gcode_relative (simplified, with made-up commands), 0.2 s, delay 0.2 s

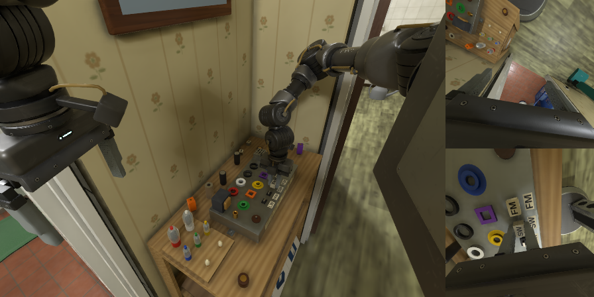R 317 -420 71, 0 0 -100, -96 29 0, 19. L 559 62 453, 0 0 -100, 0 100 0, 110. Base. Camera 308 203 671, 26 -77 -58, -96 -28 -6

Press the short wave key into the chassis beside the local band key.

T1 G91 G1 X0.1 Y-0.5 Z-4.9 A0.0 B0.0 C0.0 S0.0
